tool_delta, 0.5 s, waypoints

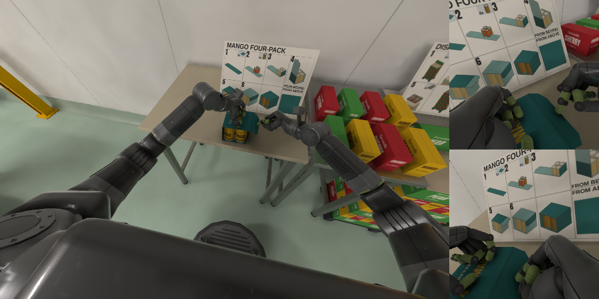R 149 475 456, -82 55 17, 21 0 98, 0, tips 21 44 80, 18 47 124, 6 44 74, -10 40 66, -22 39 60. L 75 467 472, 43 88 -18, -38 0 -93, 17, tips 17 -24 106, 17 -70 108, 6 -43 74, -10 -40 66, -22 -39 59. Base. Head 12 54. Camera 556, -1 83 56, 100 1 0

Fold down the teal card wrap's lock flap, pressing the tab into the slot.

R490500528500503500500t500499500i499501500m500500500r500500500l500500500 L496501506500500500501t498501501i499499500m500500500r500500500l500500500 B500500500
